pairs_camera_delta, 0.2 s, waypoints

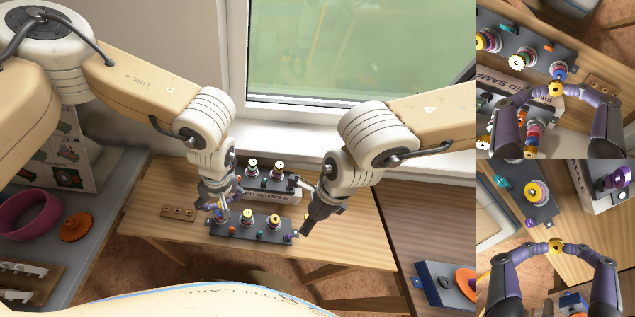R 186 160 501, 1 62 79, 61 -62 48, 19, tips 0 -18 129, 0 17 130. L -45 129 522, 1 61 79, -95 26 -19, 19, tips 0 18 129, 0 -17 130. Base. Camera 586, 0 -61 -79

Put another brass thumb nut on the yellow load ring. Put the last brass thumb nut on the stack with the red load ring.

R: position x=-49 y=-13 z=+0 rotation rx=+0.0 ry=-0.2 rz=+0.2 grip=-15 thumb thumb_x=+0 thumb_y=+18 thumb_z=-11 index index_x=+0 index_y=-28 index_z=-19 | L: position x=-2 y=+9 z=+5 rotation rx=-0.6 ry=-2.2 rz=-2.8 grip=-15 thumb thumb_x=+0 thumb_y=-17 thumb_z=-11 index index_x=+0 index_y=+27 index_z=-19 | base forward=+0 left=+0 turn_left=+0.0
